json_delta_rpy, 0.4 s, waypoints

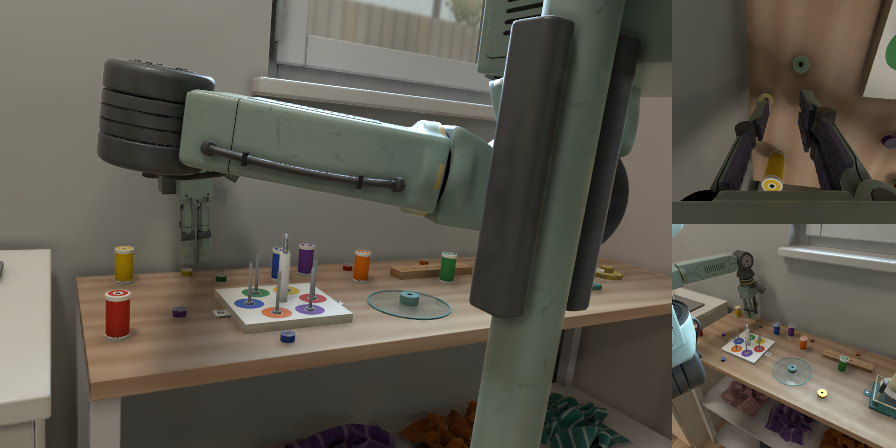R 749 204 55, 8 -8 -99, -100 -6 -7, 34. Base. Camera -125 406 280, 87 -47 -18, -46 -88 9

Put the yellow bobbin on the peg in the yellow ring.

{"arm": {"position": {"x": 2.2, "y": -10.7, "z": 2.6}, "rotation": {"roll": 7.2, "pitch": -3.4, "yaw": -31.3}}, "base": {"forward": -0.5, "left": -0.8, "turn_left": 0.0}}
